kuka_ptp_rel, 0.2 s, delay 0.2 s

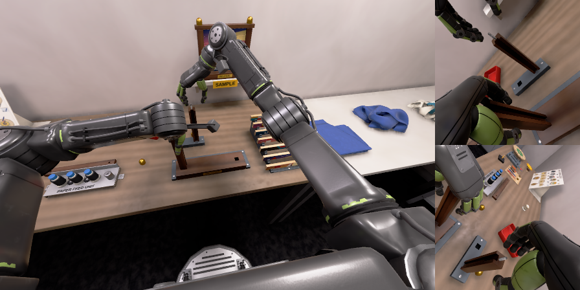R joints 84 3 -41 45 76 -92 -58, 613 -1 249, 14 0 -99, -3 100 -1, 48, tips 15 16 124, 21 78 125, 4 78 125, -12 79 122, -28 81 110. L joints 87 26 -83 117 51 -104 81, 464 73 168, 2 18 -98, -100 -2 -2, 42, tips 15 -19 124, 20 -76 126, 4 -76 126, -12 -73 122, -28 -73 110. Torso joints 434. Base. Camera 103 -11 552, 66 -10 -74, -15 -99 0

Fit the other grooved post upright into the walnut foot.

R: PTP_REL {A1 -0.02, A2 -0.27, A3 -0.10, A4 -0.32, A5 -0.09, A6 0.23, A7 -0.09}
R: GRIP(47.7)
L: PTP_REL {A1 7.53, A2 1.31, A3 -1.08, A4 -0.79, A5 6.49, A6 1.73, A7 -1.17}
L: GRIP(48.7)
L: SET_index({index_x 0.0, index_y 0.6, index_z 1.0})
SET_torso({t1 0.8})
